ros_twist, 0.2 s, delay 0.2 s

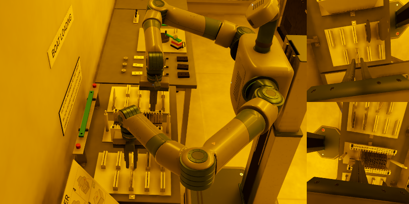R 488 -2 156, 2 0 -100, 100 0 2, 0. L 565 309 119, 0 0 -100, -100 0 0, 19. Base. Camera 476 1219 1191, 1 -77 -63, -100 -2 2

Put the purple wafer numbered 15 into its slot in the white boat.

right_twist: {linear: {x: 0.006, y: 0.001, z: -0.074}, angular: {x: 0.02, y: 0.07, z: 0.00}}
right_gripper: {position: 0.000}
left_twist: {linear: {x: -0.001, y: 0.000, z: -0.014}, angular: {x: 0.00, y: 0.01, z: -0.01}}
left_gripper: {position: 0.011}
cmd_vel: {linear: {x: 0.000, y: 0.000}, angular: {z: 0.00}}
